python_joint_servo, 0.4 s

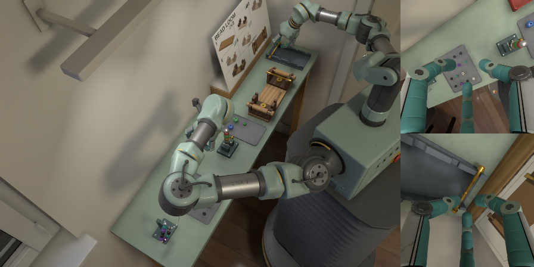R joints 73 43 -75 63 -123 74 159, 683 -347 74, 38 14 -91, 86 30 41, 26, tips 0 -21 147, 18 10 146, -18 10 146. L joints 131 66 -118 137 -124 101 -34, 405 324 261, 35 11 -93, 34 -94 2, 42, tips 0 29 147, 25 -14 147, -25 -14 146. Torso joints 384. Base. Camera -197 658 1309, 49 -27 -83, -62 -78 -11
right.servo_j([1.278, 0.749, -1.318, 1.108, -2.142, 1.293, 2.777])
right.gripper.move(0.026)
right.move_thumb(0.000, -0.021, 0.147)
right.move_index(0.018, 0.010, 0.146)
right.move_middle(-0.018, 0.010, 0.146)
left.servo_j([2.293, 1.157, -2.053, 2.387, -2.169, 1.766, -0.586])
left.gripper.move(0.042)
left.move_thumb(0.000, 0.029, 0.147)
left.move_index(0.025, -0.014, 0.147)
left.move_middle(-0.025, -0.014, 0.146)
torso.move(0.384)
base.move(0.000, 0.000, 0.000)

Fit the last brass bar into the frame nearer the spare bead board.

right.servo_j([1.226, 0.652, -1.299, 0.934, -2.117, 1.214, 2.712])
right.gripper.move(0.025)
right.move_thumb(0.000, -0.019, 0.147)
right.move_index(0.017, 0.009, 0.147)
right.move_middle(-0.017, 0.010, 0.146)
left.move_middle(-0.025, -0.014, 0.147)
